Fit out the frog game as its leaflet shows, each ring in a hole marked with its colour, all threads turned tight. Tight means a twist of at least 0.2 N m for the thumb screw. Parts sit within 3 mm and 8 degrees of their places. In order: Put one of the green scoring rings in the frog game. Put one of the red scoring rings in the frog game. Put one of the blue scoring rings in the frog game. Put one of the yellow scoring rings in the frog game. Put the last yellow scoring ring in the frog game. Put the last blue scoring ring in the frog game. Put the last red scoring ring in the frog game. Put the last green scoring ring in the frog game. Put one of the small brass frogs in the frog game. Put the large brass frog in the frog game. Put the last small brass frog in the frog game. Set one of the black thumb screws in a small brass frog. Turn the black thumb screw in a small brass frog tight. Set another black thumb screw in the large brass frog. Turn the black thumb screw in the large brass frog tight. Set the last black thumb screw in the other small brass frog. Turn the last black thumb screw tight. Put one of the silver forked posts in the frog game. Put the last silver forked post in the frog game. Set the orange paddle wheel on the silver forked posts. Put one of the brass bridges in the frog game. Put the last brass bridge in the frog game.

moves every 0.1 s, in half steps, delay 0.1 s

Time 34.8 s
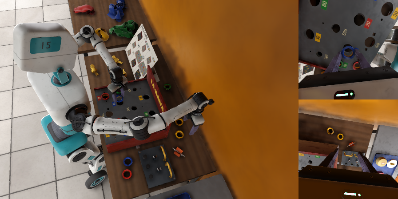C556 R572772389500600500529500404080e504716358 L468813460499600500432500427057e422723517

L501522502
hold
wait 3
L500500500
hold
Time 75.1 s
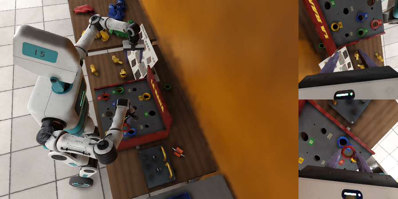C556 R480806410500600499432499427057e471720342 L491770506500600500401500487080e432725547

R493526586
R496544557
R499548526
R499540506
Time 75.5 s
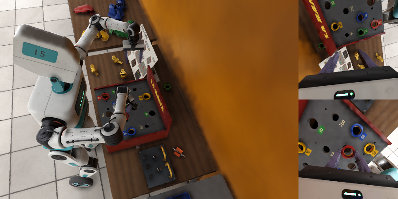C556 R479812426500600499432499427057e473723354 L491770507500600500401500487080e432725547

R502522499
hold
hold
hold
R500500500
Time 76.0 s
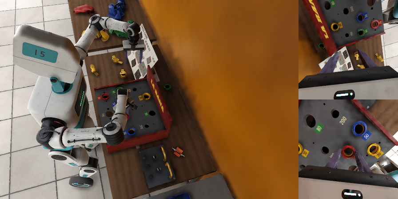C556 R479817427500600500432500427057e474726356 L491770506500600500401500487080e432725547

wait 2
R501506502
R501514502
R501514502
R500512500
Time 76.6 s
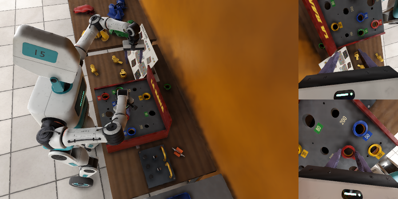C556 R479819427500600500432500427057e474727356 L491770506500600500401500487080e432725547

R500514500
R500514500
R500508500
hold
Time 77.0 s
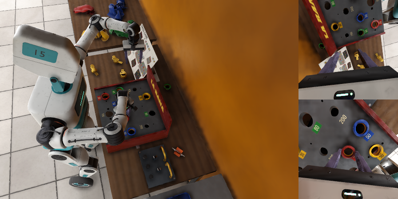C556 R479822427500600500432500427057e474729357 L491770506500600500401500487080e432725547

hold
hold
R502506499 L522504504503502500500
R502512499500500500512 L552508507503506500500
L583514509506512501500
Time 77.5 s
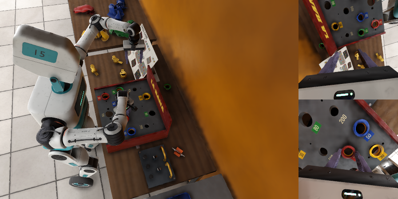C556 R479823427500600500432500427057e474730357 L493770507500600501401500487080e433725546

R502498499 L607518515507516500500
R502478499 L620520517509520499500
R499458496500496500513 L626520518512524499500e582484429
R500438473500488500500 L626520518513526498500
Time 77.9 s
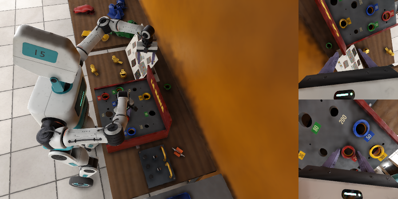C556 R479820427500600500432500427078e474728356 L518774510499600506400499501080e453721532

R501424447500480500500 L624524519514526495500
R505428425500474500500 L613536517514524495500
R506442412498470501500 L601548514513524493500
R506450402498468501500 L585568513513524493500
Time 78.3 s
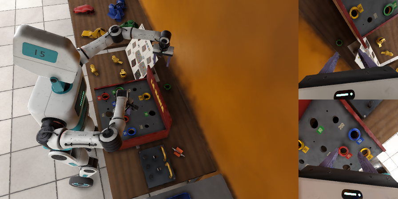C556 R479807417500600501443501418080e471721344 L541780513501599514402499518080e467723516

R505456393498464501500 L571588513513524493500
R506458388498462501500 L551606510513526493500
R507460387498460501500e443496400 L532616507513526493500
R507460389498458501500e438500407 L519622506513524493500
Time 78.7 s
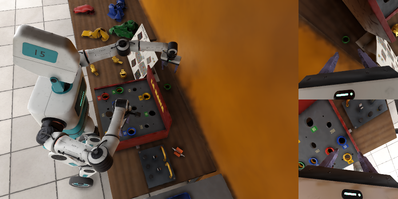C556 R481797394500600501467501406080e463719321 L556798515507597521407499536080e476735501

R506460388498458501500e435506416 L510626503510522493500
R507460387498458501500 L504620502508520494500
R507460387498458501500 L503606500504516495500
R507460387498460501500 L503580500502508496500
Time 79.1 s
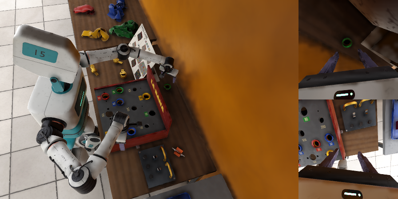C556 R482787369500600501498501400080e447720301 L558825516515595527414499551080e475746505

R507460387497460500500 L501552502502504499500
R507458387497464500500 L500526500
R508458388498466501500
R509464395498472501500e454508477 L500502500
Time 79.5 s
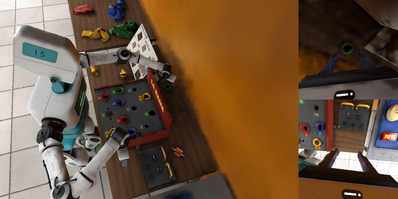C556 R483778344501600501528501404080e433725289 L558838516517595527416499555080e475753503

R508468408497478500500
R504476430497484500500
R503484453498490501500
R502492476
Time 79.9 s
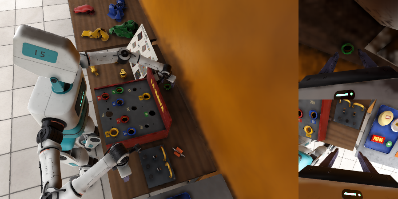C556 R484771325500600501545501411080e424727285 L558838516517595527416500555080e475754503

R501498492
hold
hold
L504516502
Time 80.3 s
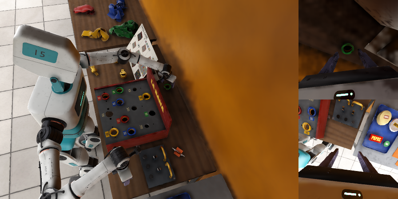C556 R484770321500600500546500411080e423728285 L558838516517595527416500555080e475754503

L505530504499498498500
L504532502
L503524500
L502512499
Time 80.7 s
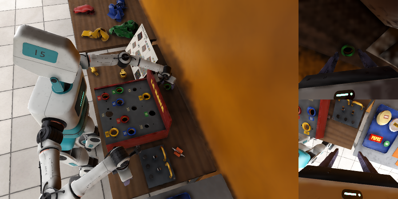C556 R484770321500600500546500411080e423727285 L559844517518595527416500554080e475758500

L500504500
hold
L500500500502500499460
L500500500500500500460
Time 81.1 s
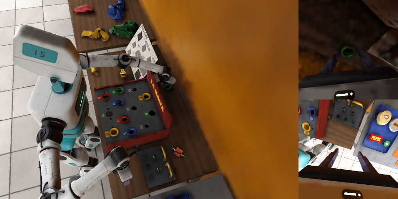C556 R484770321500600500546500411080e423727285 L559845517518595527416501554080e475759498

L500500500500500500460
hold
hold
hold
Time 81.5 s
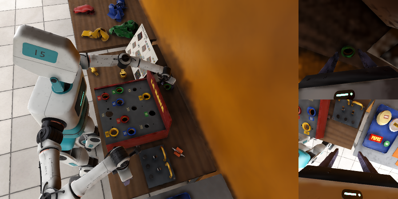C556 R484770321500600500546500411080e423727285 L559845517518594527416501554080e475759499

hold
L500500500500500500460
L500500500500500500490
L500500500500500500490
L500500500500500500490
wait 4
L500476500
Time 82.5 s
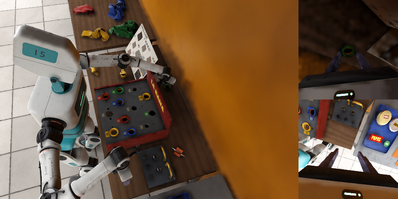C556 R484770321500600500546500411080e423727285 L559845517518594527416501554056e475759499

L500448500500502500500
L500412500500504500500
L496388495501504502500
L494378485500506503500
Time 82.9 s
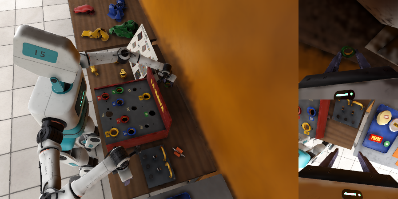C556 R484770321500600500546500411080e423727285 L559834517519594527417501555056e474751505

L487380472498506501500e484422529
L480386455500506500500
L471394439500508500500
L465406424500508503500
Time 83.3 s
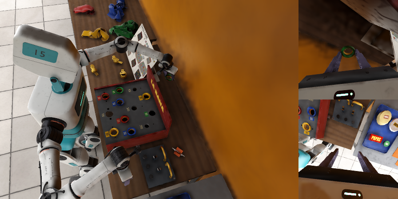C556 R484770322500600500546500411080e423727285 L557808511520594527419501559056e471735512

L461416412500508503500
L460428403498508501500
L456434398498510501500
L455436397500510500500
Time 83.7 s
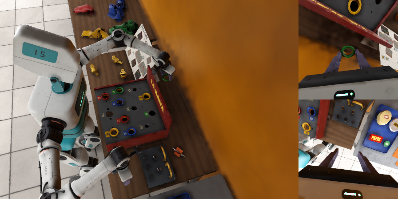C556 R484770321500600500546500411080e423727285 L548789492522594525423500564056e468724513

L454436395500510500500
L454438395500508503500
L455440397500508503500
L455450397498510501500
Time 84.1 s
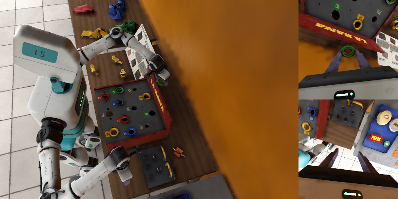C556 R484770321500600500546500411080e423727285 L538775470523594524428500570056e469715506

L455468399500510500500e503468449
L460506413500508500500
L469544429500506500500
L482586454498506501500
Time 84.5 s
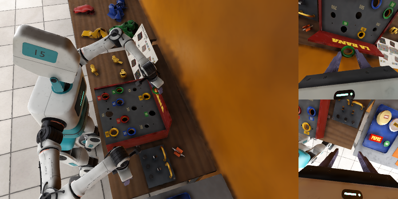C556 R484770321500600500546500411080e423727285 L527771447525594522433500575056e471711494

L492612476498508501500
L497624492498508501500
L499624498500506500500
L500616500500506500500
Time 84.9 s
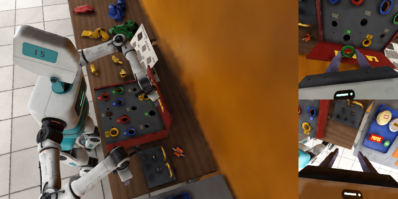C556 R484770321500600500546500411080e423727285 L526792442525594521437500578056e474719494

L500600500
L500572500
L500546500499502498500
L500522500
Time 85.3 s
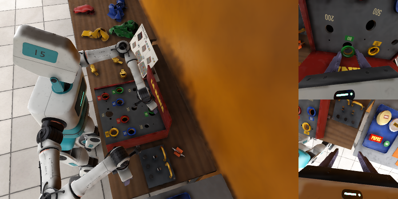C556 R484770321500600500546500411080e423727285 L526814442526594520439499579056e477730493

hold
hold
hold
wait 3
L502504499498500501500
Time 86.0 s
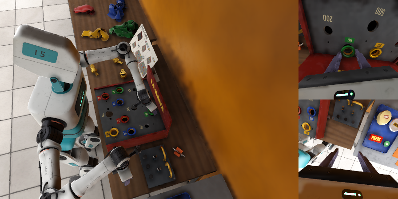C556 R484770321500600500546500411080e423727285 L526817442526594520440500580056e477731494

L504510499
L503512500
L500510500
L500512500
